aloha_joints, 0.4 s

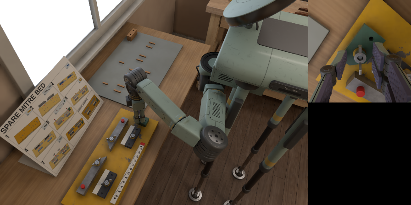R joints -108 98 73 131 72 98 118, 482 226 67, 0 -1 -100, -60 80 0, 39. Torso joints 596. Base. Camera 160 802 1007, 24 -57 -79, -92 -40 1
[-1.889, 1.711, 1.268, 2.286, 1.257, 1.704, 2.062, 0.33, 0.596, 0.000, 0.000, 0.000]

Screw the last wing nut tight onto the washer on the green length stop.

[-1.938, 1.713, 1.239, 2.325, 1.237, 1.705, 2.015, 0.33, 0.596, 0.000, 0.000, 0.000]
